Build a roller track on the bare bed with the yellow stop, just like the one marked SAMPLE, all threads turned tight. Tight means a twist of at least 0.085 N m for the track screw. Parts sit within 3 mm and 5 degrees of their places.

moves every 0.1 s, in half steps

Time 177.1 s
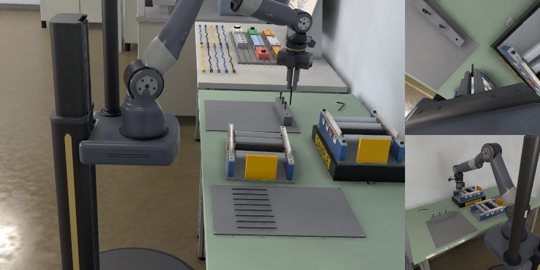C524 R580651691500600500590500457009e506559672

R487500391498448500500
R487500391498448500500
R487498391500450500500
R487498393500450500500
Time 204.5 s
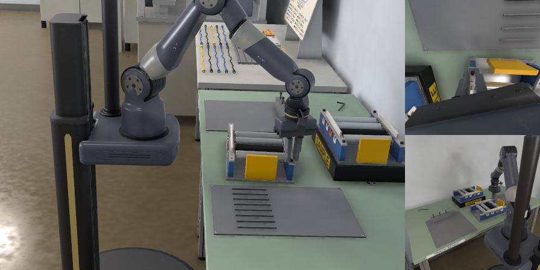C524 R570676608499600500408499460015e510565635

R498498500500382500500
R500500500500384500500
R500500500500382500500
R498498500500382500500
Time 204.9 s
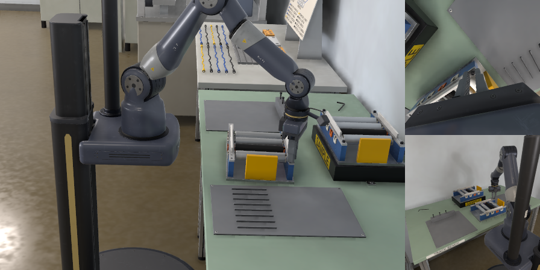C524 R570676608499600500473500404015e510565635

R498498500500384500500
R498498498500384500500
R498500498500382500500
R498500500500384500500
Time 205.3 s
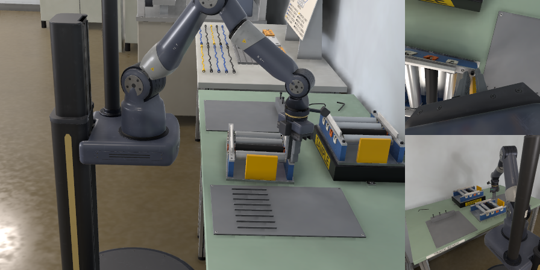C524 R570676608499600500556501417015e510564635

R498500500500382500500
R500498500500382500500
R500498500500382500500
R498498500500384500500
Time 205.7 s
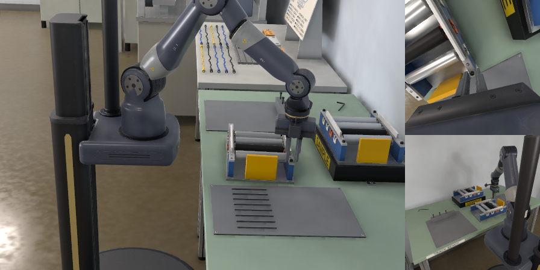C524 R570676608499600500599501490015e510565634

R498500500500382500500
R498500500500386500500
R498498500500400500500
R498498500500420498485
